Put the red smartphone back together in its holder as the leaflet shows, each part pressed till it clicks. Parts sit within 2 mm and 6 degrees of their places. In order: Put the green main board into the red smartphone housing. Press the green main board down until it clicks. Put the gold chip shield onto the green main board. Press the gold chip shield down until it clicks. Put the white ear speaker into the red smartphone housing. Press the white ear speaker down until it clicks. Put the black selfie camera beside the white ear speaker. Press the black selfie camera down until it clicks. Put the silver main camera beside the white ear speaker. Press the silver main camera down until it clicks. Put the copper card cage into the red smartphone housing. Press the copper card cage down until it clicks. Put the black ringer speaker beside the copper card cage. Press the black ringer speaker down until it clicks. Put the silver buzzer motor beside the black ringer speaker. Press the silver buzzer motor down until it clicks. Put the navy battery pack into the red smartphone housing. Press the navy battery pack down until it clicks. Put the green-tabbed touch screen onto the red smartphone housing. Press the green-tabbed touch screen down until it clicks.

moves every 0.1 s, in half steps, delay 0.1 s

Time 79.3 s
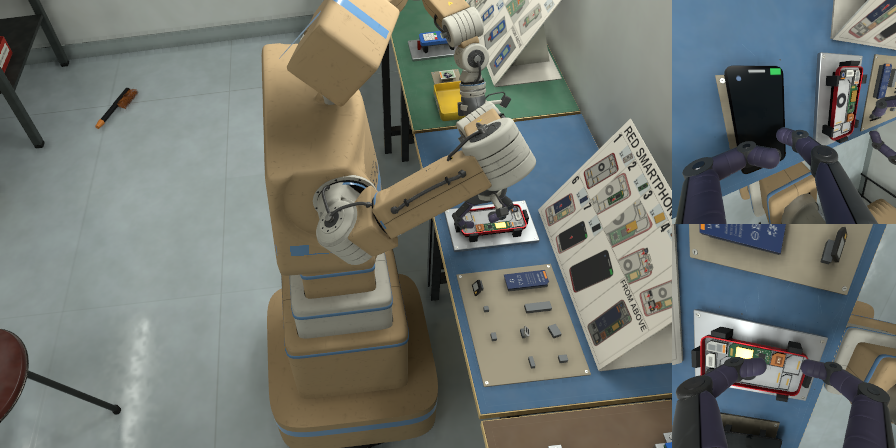C550 R561786478500600500405500469034t500474630i500525631e552686434 L566783532504588453507453412000t500500646i500489609e535707611

R481498412500402500500e484482432 L495498446e526494458
R481498412500400500500e480484433 L491498404e544492425
R481498412498400501500e486500421 L488496371e552494393
R482498413498402501500e493524410 L488496357e550500377
R485502424498410501500e492530416 L489498358e541504374
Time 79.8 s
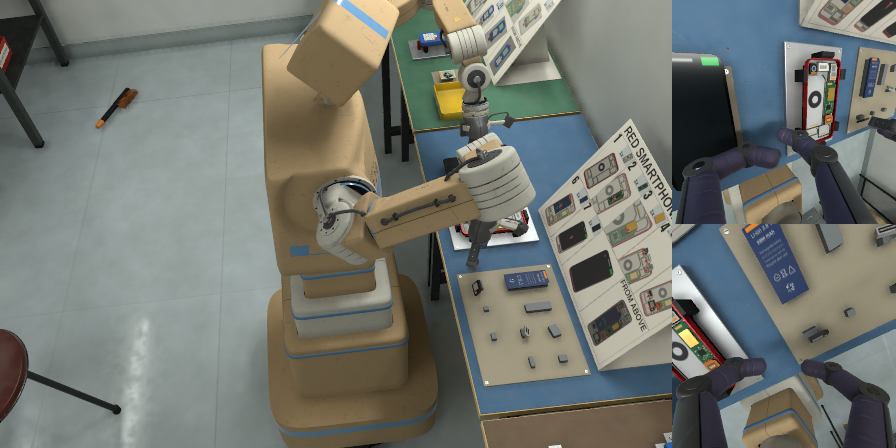C550 R557786457500600500461500408034t500474630i500525631e547682415 L564783511504588453507453412000t500500646i500489609e543705597

R487512440498430501500e496530438 L489504368e527508380
R490522463499454498500e504532462 L488512397
R495526484499478498500e514534485 L493518440
R498524497e516532495 L498518477
R500512503 L499510498
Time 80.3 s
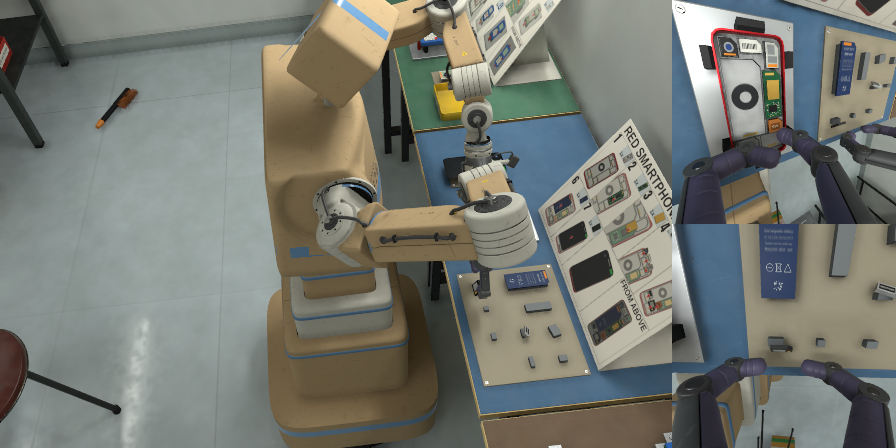C550 R555791445500600500506500400034t500474630i500525631e547690400 L562787485504589454507453412000t500500646i500489609e549707570

R497502502
hold
hold
hold
hold
R498496504 L499498506
